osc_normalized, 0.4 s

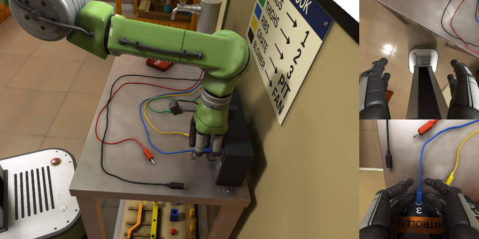R 516 -443 52, -3 1 -100, 34 94 0, 22, tips 19 -19 147, 18 19 147, -18 19 147, -18 -19 147. L 311 69 207, 0 0 -100, 0 -100 0, 126, tips 18 74 147, 18 -74 147, -18 -74 147, -18 74 147. Base. Camera 246 -793 539, 37 64 -68, 91 -41 11

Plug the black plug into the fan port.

[-0.103, -0.025, 0.135, 0.002, -0.005, -0.021, 0.50, 0.000, -0.033, 0.001, 0.000, 0.033, 0.000, 0.000, 0.033, -0.001, 0.000, -0.032, -0.001, 0.000, 0.000, 0.000, 0.000, 0.000, 0.000, -1.00, 0.000, 0.000, 0.000, 0.000, 0.000, 0.000, 0.000, 0.000, 0.000, 0.000, 0.000, 0.000, 0.000, 0.000, 0.000]
